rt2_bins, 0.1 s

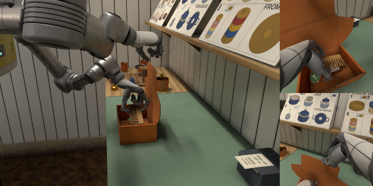R 660 17 1118, 25 52 -82, 95 5 32, 11, tips 15 31 134, 16 70 135, 7 47 80, -11 44 71. L 593 27 883, 2 -34 -94, -100 -4 -1, 29, tips 14 -19 123, 17 -80 124, 7 -49 68, -11 -47 61. Base. Camera 532 -886 1304, 8 94 -35, 100 -9 -1

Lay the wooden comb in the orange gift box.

0 128 128 128 128 128 128 227 128 128 128 128 128 128 128 128 128 128 128 128 127 128 118 128 128 130 220 128 128 128 128 128 128 128 128 128 128 128 128 128 128 128
